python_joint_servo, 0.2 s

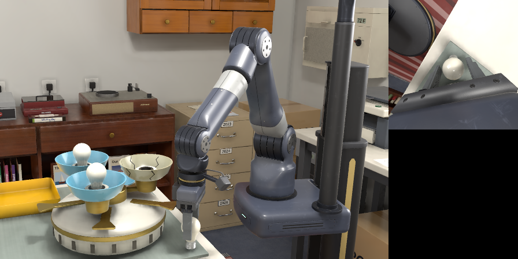R joints -45 37 85 0 57 69, 390 328 66, 0 0 -100, 41 91 0, 62. Torso joints 412. Base. Camera 609 1423 606, -19 -95 -25, -98 19 2
arm.servo_j([-0.782, 0.653, 1.486, 0.000, 1.003, 1.200])
arm.gripper.move(0.062)
torso.move(0.412)
base.move(0.000, 0.000, 0.000)

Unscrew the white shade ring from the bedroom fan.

arm.servo_j([-0.781, 0.641, 1.482, 0.000, 1.019, 1.199])
